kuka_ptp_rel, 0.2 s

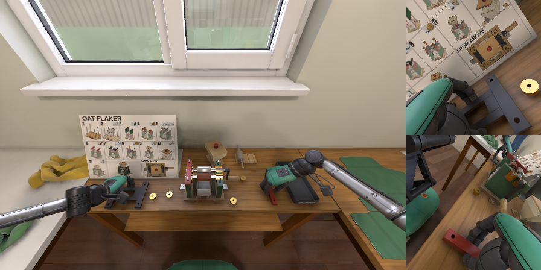R joints 17 56 -28 89 94 -74 -84, 394 -293 15, 0 0 -100, 0 100 0, 17, tips 16 30 124, 24 62 125, 7 61 126, -10 43 56, -22 42 50. L joints 43 85 -83 122 13 -38 79, 378 319 21, 3 -1 -100, -100 0 -3, 48, tips 15 -15 124, 24 -78 125, 6 -79 125, -10 -43 56, -22 -42 51. Torso joints 320. Head 0 38. Camera 110 0 584, 75 0 -66, 0 -100 0

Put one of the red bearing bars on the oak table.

R: PTP_REL {A1 0.95, A2 1.48, A3 -1.29, A4 1.01, A5 1.33, A6 0.56, A7 0.74}
R: GRIP(19.0)
R: SET_thumb({thumb_x -0.1, thumb_y -1.4, thumb_z 0.1})
R: SET_index({index_x 0.0, index_y 3.0, index_z 0.1})
R: SET_middle({middle_x 0.2, middle_y 3.0, middle_z 0.2})
L: PTP_REL {A1 -0.03, A2 -0.01, A3 -0.02, A4 -0.04, A5 -0.06, A6 0.05, A7 0.05}
L: GRIP(33.9)
